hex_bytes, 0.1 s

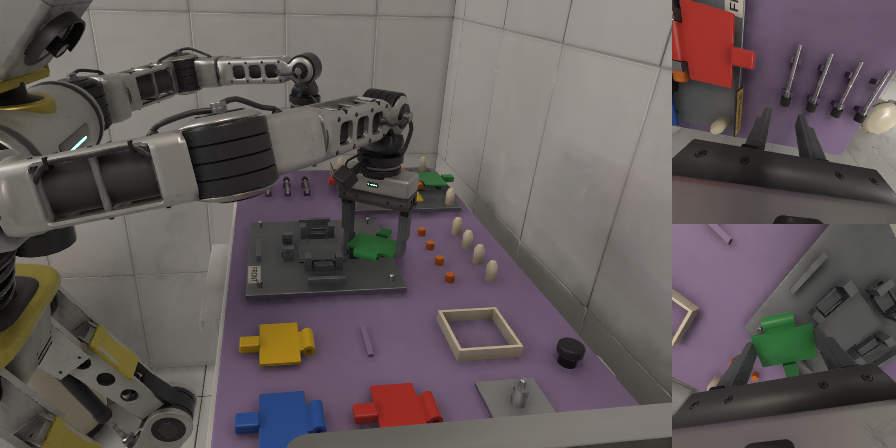R 72 383 713, 0 100 0, -90 0 44, 79. L -62 392 1120, -1 100 0, -99 -1 -14, 34. Base. Camera 461, 1 44 90, 100 -3 0

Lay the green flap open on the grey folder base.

7988437FA8018049AC55D800800800800800800B0D800800800
